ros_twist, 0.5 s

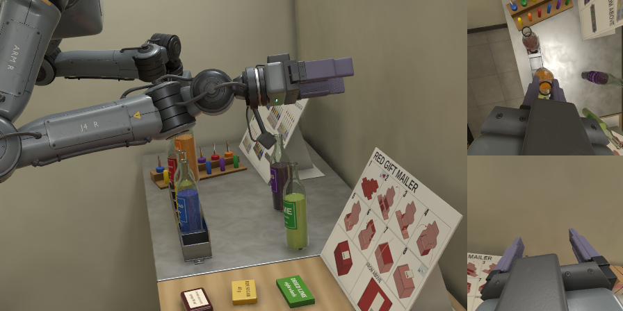R 459 -366 544, 99 -13 3, -13 -87 47, 94. L 250 440 310, 13 32 -94, 94 -35 1, 25. Base. Camera 128 -1399 788, 13 94 -32, 98 -17 -9

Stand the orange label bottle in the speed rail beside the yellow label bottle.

right_twist: {linear: {x: 0.000, y: 0.000, z: 0.000}, angular: {x: 0.00, y: 0.00, z: 0.00}}
right_gripper: {position: 0.094}
left_twist: {linear: {x: -0.037, y: -0.058, z: -0.026}, angular: {x: 0.01, y: 0.00, z: 0.48}}
left_gripper: {position: 0.000}
cmd_vel: {linear: {x: 0.000, y: 0.000}, angular: {z: 0.000}}
